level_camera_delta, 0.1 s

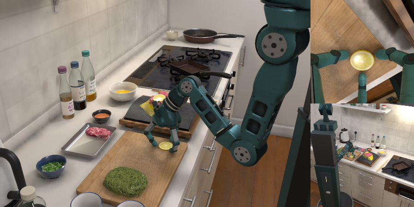R 39 653 963, -1 100 0, 100 1 -6, 60, tips 0 -38 145, 33 19 145, -34 19 145. Base. Camera 681, 0 45 89, 100 0 0

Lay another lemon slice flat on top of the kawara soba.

R500505500500500499492t500504495i495497492m505497492 B500500500
